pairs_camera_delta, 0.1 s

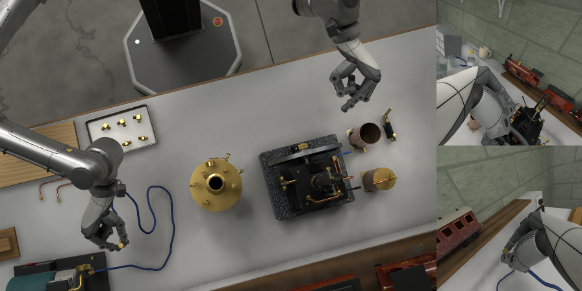R -239 237 1052, 46 68 57, -79 61 -8, 0, tips 17 39 134, 18 61 135, 7 48 68, -11 47 60. L 282 -88 966, -27 82 51, -94 -34 4, 0, tips 23 -48 86, 19 -52 134, 7 -47 80, -11 -43 72. Camera 1322, 0 -12 -99

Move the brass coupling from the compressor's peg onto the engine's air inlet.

R: position x=+46 y=-12 z=-27 rotation rx=+0.1 ry=-0.6 rz=-6.6 thumb thumb_x=+4 thumb_y=+34 thumb_z=-16 index index_x=+7 index_y=-33 index_z=-18 middle middle_x=+0 middle_y=-1 middle_z=+0 ring ring_x=+0 ring_y=-1 ring_z=+0 | L: position x=+0 y=+0 z=+0 thumb thumb_x=+0 thumb_y=+0 thumb_z=+0 index index_x=+0 index_y=+0 index_z=+0 middle middle_x=+0 middle_y=+0 middle_z=+0 ring ring_x=+0 ring_y=+0 ring_z=+0
